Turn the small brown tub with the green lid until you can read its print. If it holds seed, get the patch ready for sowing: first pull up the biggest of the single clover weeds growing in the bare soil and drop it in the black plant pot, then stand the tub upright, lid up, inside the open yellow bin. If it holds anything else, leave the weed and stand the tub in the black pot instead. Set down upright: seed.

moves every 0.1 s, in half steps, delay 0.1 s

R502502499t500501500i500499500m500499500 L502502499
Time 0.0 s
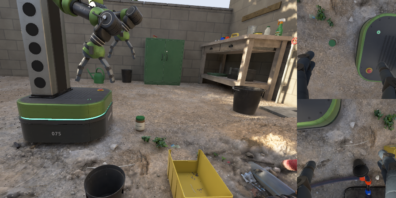C515 R440522409500600500600500508126t500425646i512574647m488574647e386426437 L456496479500600500400500492126t500575645i512426647m488426647e406424530

R509502515502502499500t500509500i500491500m500491500 L499498503498506492500
R524500540503508498500t500512500i500488500m500488500 L499494510495514480500
R543500572506514494500t500511500i500489500m500489500 L499486522492526463500
R559498600507520491500i500498500m500498500 L498480532493536449500
R570498621508524490500t500505501i500496501m500496501 L497476539496544439500
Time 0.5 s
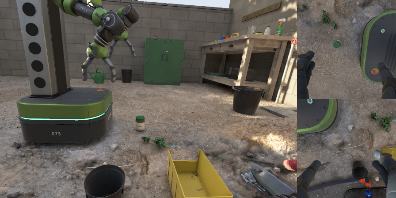C515 R444522415502600501600498503107t500437646i512561647m488561647e387426436 L456495480512599497401512500126t500575645i512426647m488426647e401425533

R577498633510526489500t500502500i500497500m500497500 L494472541502550433500
R578498639510526489500t500503499i500497499m500497499 L495470543507554433500
R581496643511528487500t500502499i500498499m500498499 L494468545511556433500
R582496645511528487500t500503500i500498500m500498500 L496466549514556433500
R582496645511528487500t500513501i500490501m500490501 L498464552516556432500
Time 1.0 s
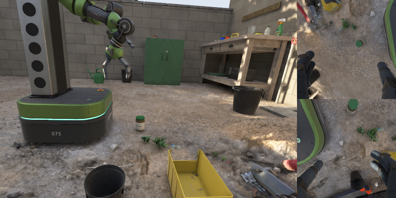C515 R458521442510599505599491486099t500442645i512558647m488558647e392427433 L456489489551585488421552533126t500575645i512426647m488426647e382427548

R582498645511528487500t500499500i500499500m500499500 L500464554516558432500
R582498645510528485500t500497499 L500462558515560435500
R581498643508528486500 L499460561511562440500
R577496638508528486500 L501458564509564448500
R571496627506524487500t500499500 L502460562508564463500
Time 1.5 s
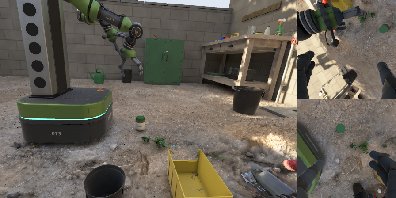C515 R474520470521598507593483467097t500442645i512556647m488556647e404427436 L456481500574559469468572562126t500575645i512426647m488426647e366421568

R564496611507522489500 L503462556507562480500
R554498594506518490500 L502468546508554493500
R544498574505514492500 L504472535507544503500
R532500553503510493500 L504482523506532506500
L503490512
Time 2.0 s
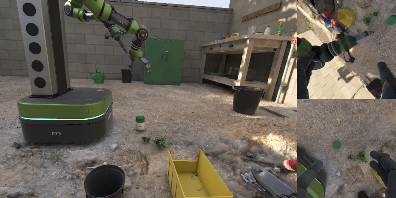C515 R485520491528596506586478455098t500442645i512556647m488556647e415424443 L456474509564554445501571570126t500575645i512426647m488426647e346414566

hold
R502502503
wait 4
L503502498
R502504496
hold
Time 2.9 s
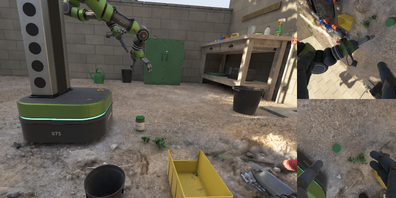C515 R486519493530595506585477453098t500442645i512556647m488556647e417424445 L456473510560555442504570571126t500575645i512426647m488426647e343414561

hold
L501502497
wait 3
R500506500 L502506499
R500514500e501514502 L502514499e496512498
R500526500e501526502 L502526499e496524498
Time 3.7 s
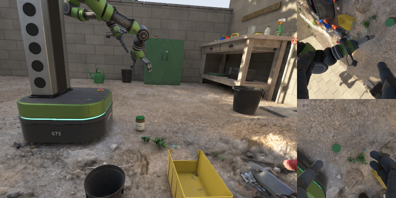C515 R486520493530595506585477453098t500442645i512556647m488556647e418424445 L456473510560555442504570571126t500575645i512426647m488426647e344415561

R502538499e500540500 L502538499e496538498
R502548499e501548502 L502548499e496546498
R502560499e504552502 L502558499e496552498
R502568499e508554505 L501566497e498556497
R502568499e507554503 L501566497e499556498
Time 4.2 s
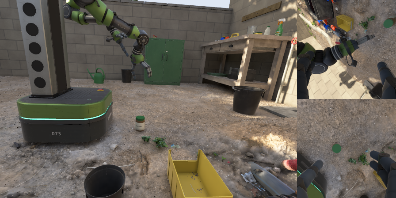C515 R486527493530595506585477453098t500442645i512556647m488556647e418430445 L456480510559555442504570571126t500575645i512426647m488426647e344421561

R500562500e504554502 L501562497e499556498
R500556500e500554500 L502556499e496554498
R500554500e500554500 L502556499e496554498
R500554500e500556500 L502554499e496554498
R502556499e501556502 L502556499e496554498
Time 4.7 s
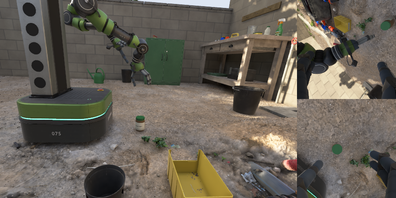C515 R486539493530595506585477453098t500442645i512556647m488556647e418441445 L456492510560555442504570571126t500575645i512426647m488426647e344432561

R502556499e500556500 L499556498e496554498
R502558499e501556502 L499558498e496554498
R502558499e501556502 L499558498e496554498
R500556500e500556500 L502556499e496556498
R500554500e498556501 L502554499e496556498
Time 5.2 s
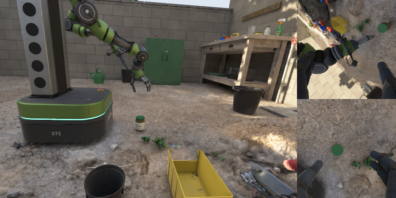C515 R486550493530595506585477453098t500442645i512556647m488556647e419452446 L456503510560555442504570571126t500575645i512426647m488426647e344443561

R500558500e500556500 L502556499e496556498
R500558500e500556500 L502556499e496556498
R502560499e501556502 L502558499e496556498
R502556499e500556500 L502556499e497556499
R502556499e500556500 L501558497e497556499
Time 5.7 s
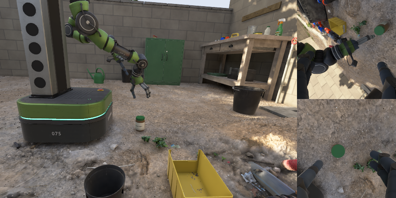C515 R486561493530595506585477453098t500442645i512556647m488556647e419463446 L456514510560555442504570571126t500575645i512426647m488426647e344454560

R500556500e500556500 L499558498e497556499
R500558500e500556500 L499558498e497556499
R500556500e498558501 L500556500e496556498
R500560500e500558500 L502558499e496556498
R500558500e500558500 L502556499e496556498
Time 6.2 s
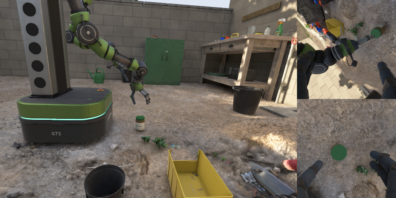C515 R486572493530595506585477453098t500442645i512556647m488556647e419474446 L456525510560555442504570571126t500575645i512426647m488426647e344465561

R500558500e500556500 L502556499e497556499
R502556499e500556500 L502556499e497556499
R502554499e497556499 L500554500e497556499
R502548499e495558499 L499548498e495556499
R500538500e493552497 L499538498e495548499
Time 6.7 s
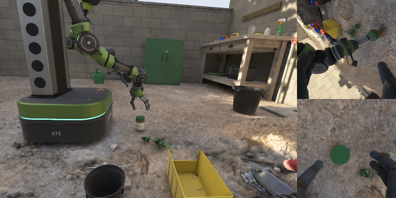C515 R487583493530595506585477453098t500442645i512556647m488556647e419485446 L456536510560555442504570571126t500575645i512426647m488426647e344476560

R500526500e495538499 L501526497e497534499
hold
L502508499
hold
hold
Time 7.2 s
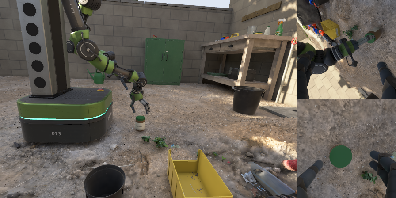C515 R487588493530595506585477453098t500442645i512556647m488556647e417492445 L456541510560555442504570571126t500575645i512426647m488426647e344483561

hold
hold
R498524504502510499500t500505500i500496500m500496500
R496548509503520498500t500506500
R496576509503520498500t500503500i500498500m500498500
R498592508503514498500t500505500i500497500m500497500
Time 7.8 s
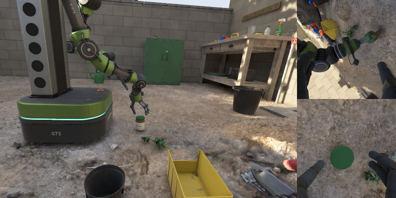C515 R486592494531595506582477448090t500446645i512554647m488554647e418492445 L456541510560555442504570571126t500575645i512426647m488426647e344483561

R499590503t500511500i500491500m500491500
R498576501t500505500i500495500m500495500
R499548498t500505500i500495500m500495500
Rt500505500i500495500m500495500
hold
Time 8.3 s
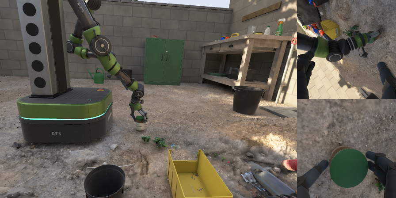C515 R486606495532595505580476444076t500454645i512547647m488547647e432486453 L456541510560555442504570571126t500575645i512426647m488426647e344483561

R499504498t500505500i500495500m500495500
Rt500505500i500495500m500495500
Rt500505500i500495500m500495500
Rt500501500i500495500m500495500
Rt500505500i500497500m500497500
Rt500513498i500491499m500491499
Rt500521496i500486498m500486498
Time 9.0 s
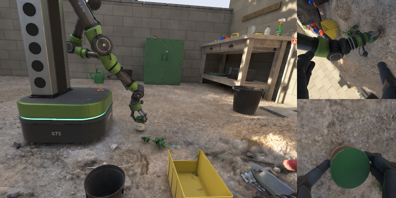C515 R486607494532595505580477445063t500461645i512540647m488541647e433485454 L456541510560555442504570571126t500575645i512426647m488426647e344483561

Rt500521496i500484498m500484498
Rt500521495i500483497m500482497
hold
hold
R501502502t500520496
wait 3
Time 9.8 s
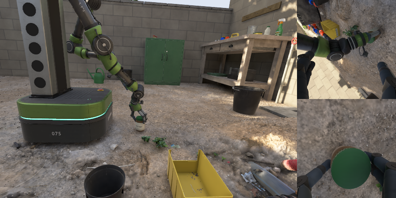C515 R486607495532595505580477444061t500462645i512540646m488540647e434485454 L456541510560555442504570571126t500575645i512426647m488426647e344483561

R500478500
R500454500
R502424499499506498500
R506392499499514498500
R510372497499528498500
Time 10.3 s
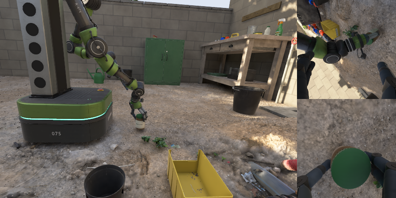C515 R486601495531595505580477444061t500462645i512540646m488540647e425489450 L456541510560555442504570571126t500575645i512426647m488426647e344483561

R519370496500550500500
R526382494500568500500
R531396493500582500500
R534406491502588499500 L505504497502502503500
R533412492502590499500 L524512493504512511500
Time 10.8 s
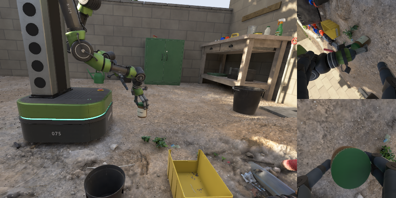C515 R489578493532595494557476422061t500462645i512540646m488540647e411493442 L456541510560555442504570571126t500575645i512426647m488426647e344483561

R535416493500592500500 L543522486511522522500
R535416493500592500500 L567532479517534529500
R537416492500592500500 L578536474522540536500
R536414490499590498500 L581536475523542535500
R534416491500590500500 L573532478522538533500
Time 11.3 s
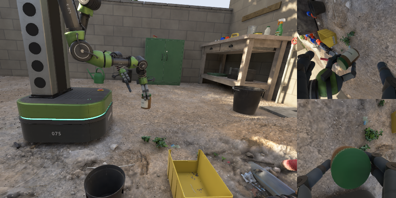C515 R496561491523595477501476403061t500462645i512540646m488540647e411493443 L464546507543566439506566575126t500575645i512426647m488426647e357490552

R534418491500588500500 L560526483519532528500
R533420492500584500500 L546520487515524521500
R530430492500576500500 L529512490510516513500
R526438494500566500500
R522450494500554500500
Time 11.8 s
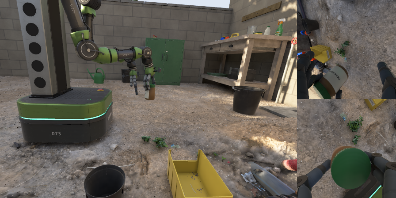C515 R502544490506595468448476418061t500462645i512540646m488540647e417492447 L475551504516579441511558581126t500575645i512426647m488426647e381495545

R518462494500542500500
R511478496500526500500
R506490499
R502498499
hold
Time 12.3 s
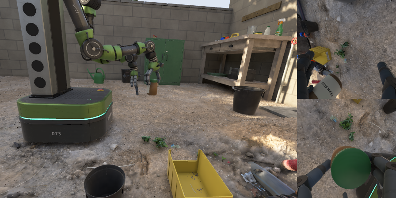C515 R505537489497595468427476436061t500462645i512540646m488540647e422490450 L475551504515580441512558581126t500575645i512426647m488426647e382495545

hold
L500502500
R500510500e500510500 L500510500e500510500
R500524500e500524500 L500524500e500524500
R502542499e500540500 L500542500e500542500
R502558499e500552500 L502558499e500552500
R502572499e500558500 L502572499e500558500
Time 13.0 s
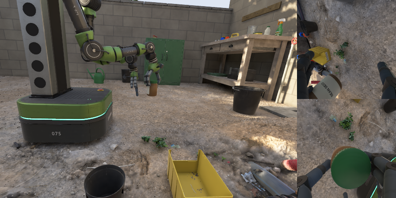C515 R505540489497595468427476436061t500462645i512540646m488540647e422493450 L475554504515580441512558581126t500575645i512426647m488426647e382498545

R500570500e498560501 L502570499e500560500
R500568500e498560501 L500568500e500560500
R500562500e498560501 L500562500e500558500
R502560499e500558500 L500560500e500558500
R502558499e500558500 L502556499e500558500
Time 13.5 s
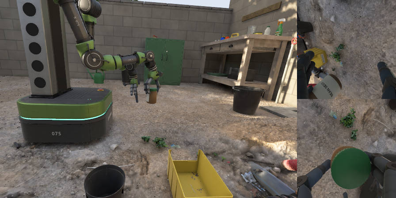C515 R505553489497595468427476436061t500462645i512540646m488540647e421504450 L475567504515580441512558581126t500575645i512426647m488426647e382509545

R502556499e500558500 L502556499e500558500
R500558500e500558500 L502558499e500558500
R500556500e500558500 L500558500e500558500
R500556500e500558500 L500556500e500558500
R500548500e501558502 L500548500e500558500
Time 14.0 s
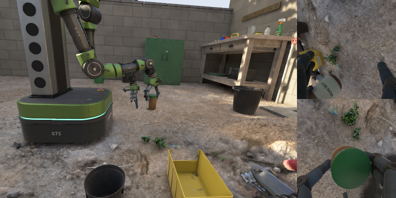C515 R505564489497595468427476436061t500462645i512540646m488540647e421516450 L475578504515579441512558581126t500575645i512426647m488426647e382521545

R502534499e501544502 L500534500e500546500
hold
hold
hold
hold
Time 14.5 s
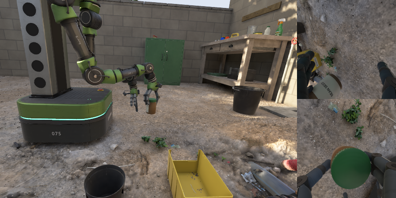C515 R505570489497595468427476436061t500462645i512540646m488540647e422524450 L475584504515579441512558581126t500575645i512426647m488426647e382529545

R521516485500504500500 L498492527
R543532467500510500500 L496480556
R572552445500516500500 L495470585503498501500
R592566431500520500500 L495466594
R603582422500522500500 L496468586
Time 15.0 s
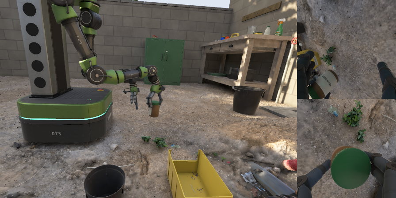C515 R512575484495595468424476440061t500462645i512540646m488540647e425523450 L475581512515580441512557581126t500575645i512426647m488426647e380528545

R603592422499520498500 L496474572
R583604436499516498500 L498484548
R558612454501512497500
R531608474
R513598487
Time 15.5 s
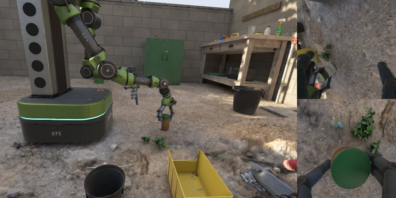C515 R529594471491594468417475450061t500462645i512540646m488540647e440516451 L474577524515580442511557582126t500575645i512426647m488426647e378528544

R502576496
R500556500
R500534500
R500518500500500500500
hold
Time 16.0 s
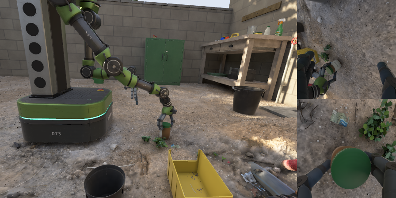C515 R530607470492595469417476450061t500462645i512540646m488540647e448510453 L474577524515580442511557582126t500575645i512426647m488426647e378528544

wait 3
Rt500510499i500491499m500491499
Rt500500501i500499500m500499500
Rt500498500i500501500m500501500
Rt500498500i500503500m500503500
R500504500t500497499i500504500m500504500
Rt500494500i500505500m500505500
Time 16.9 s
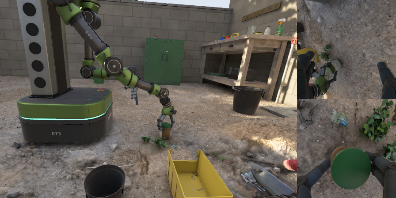C515 R530607470492595468417476450066t500459645i512542646m488543647e448510453 L474577524515580442511557582126t500575645i512426647m488426647e378528544

Ri500503500m500502500
Ri500501500
R500490500t500492500i500506500m500506500
R500470500t500485500i500514500m500514500
R500436500t500482500i500518500m500518500
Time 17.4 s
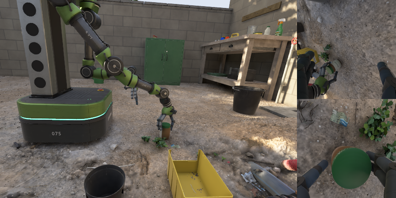C515 R530606470492594468417476450080t500451645i512548647m488548647e449510453 L474577524515580442511557582126t500575645i512426647m488426647e378528544

R499400498503500501500
R492396475513508502500
R479422433531524500500
R465466395548538499500
R458506371561546496500
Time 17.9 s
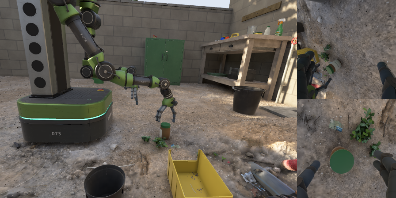C515 R529590466490597477414480453112t500435645i512564647m488564647e439517448 L474577524515580442511557582126t500575645i512426647m488426647e378528544

R458530371561548494500
R460540382556544492500
R467538401548538490500
R472534419536530490500
R481524444525522492500
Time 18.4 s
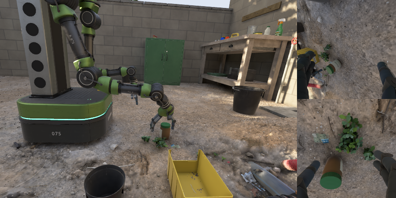C515 R521595444493598518403498476112t500435645i512564647m488564647e424524433 L474577524515580442511557582126t500575645i512426647m488426647e378528544

R489516467
hold
hold
hold
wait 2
R501532502
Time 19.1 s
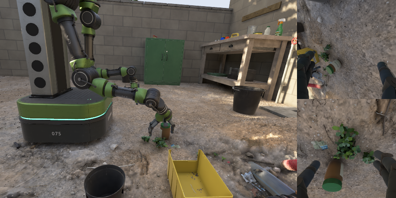C515 R520597438498596526401502484112t500435645i512564647m488564647e420525430 L474577524515580442511557582126t500575645i512426647m488426647e378528544

R501562502
R499592503501502502500
R500602500t500505500i500496500m500496500
R498596501i500495500m500495500
R499578498t500505500i500495500
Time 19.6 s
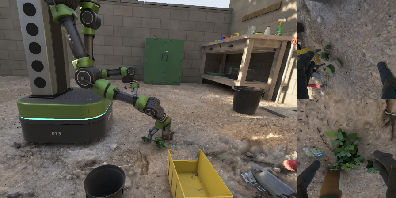C515 R520610439497596527401501484108t500437645i512562647m488562647e424524430 L474577524515580442511557582126t500575645i512426647m488426647e378528544

R499552498t500505500i500495500m500495500
Rt500505500i500495500m500495500
R500512500t500505500i500495500m500495500
Rt500505500i500495500m500495500
Rt500505500i500495500m500495500
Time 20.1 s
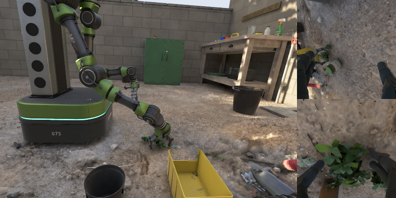C515 R520618438497596527401502485093t500445645i512555647m488555647e430522429 L474577524515580442511557582126t500575645i512426647m488426647e378528544

Rt500505500i500495500m500495500
Rt500505500i500495500m500495500
Rt500505500i500495500m500495500
Rt500505500i500495500m500495500
Rt500505500i500495500m500495500
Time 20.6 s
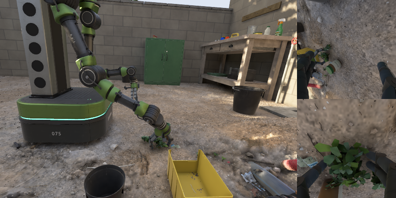C515 R520618438497596527401502485079t500452645i512548646m488548647e430522429 L474577524515580442511557582126t500575645i512426647m488426647e378528544

Rt500505500i500495500m500495500
Rt500505500i500495500m500495500
Rt500505500i500495500m500495500
Rt500505500i500495500m500495500
Rt500505500i500495500m500495500
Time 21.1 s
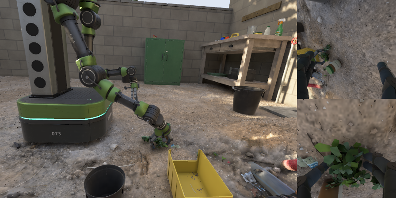C515 R520618439497596527401502484064t500459645i512541646m488541647e430522429 L474577524515580442511557582126t500575645i512426647m488426647e378528544

Rt500505500i500495500m500495500
Rt500500501i500495500m500500501
Rt500499500i500495500m500501500
Ri500495500
Ri500495500
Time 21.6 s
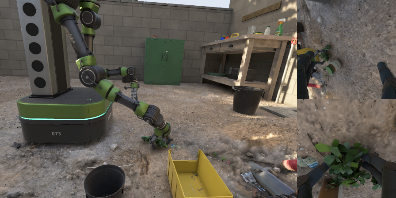C515 R520618438497596527401502484059t500461646i512534647m488540647e430522429 L474577524515580442511557582126t500575645i512426647m488426647e378528544

Ri500495500
Ri500495500
Ri500495500
Ri500495500
Ri500495500
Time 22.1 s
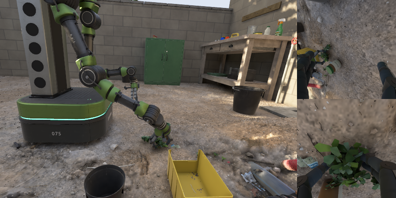C515 R520618438497596527401502484055t500461646i512527647m488540647e430522429 L474577524515580442511557582126t500575645i512426647m488426647e378528544

Ri500495500
R500494500i500495500
R502478499t500504500i500498500m500497500
R502450499t500512498i500493497m500491499
R504416500t500520496i500487495m500485498
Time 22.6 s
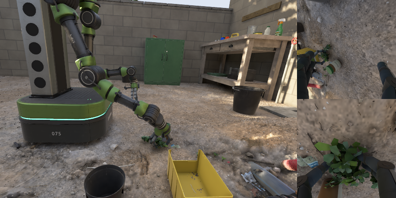C515 R520617439497596527401502484052t500462646i512523647m488539647e429523430 L474577524515580442511557582126t500575645i512426647m488426647e378528544

R492390486495500499500t500521495i500484495m500483497
R478372464486500499500t500517495i500486496m500484497
R458380430475504501500t500515496i500487497
R438408395463506501500
R422438369454510504500
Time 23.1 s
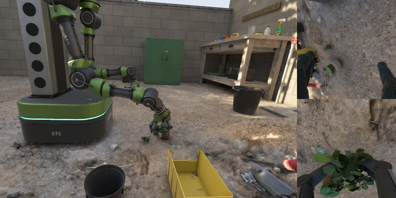C515 R516595432499598519401502485034t500472643i512515644m488531645e417526431 L474577524515580442511557582126t500575645i512426647m488426647e378528544

R414458356448510503500
R413466350445510505500
R412472348445510505500
R412472348444510508500
R412474348444510508500
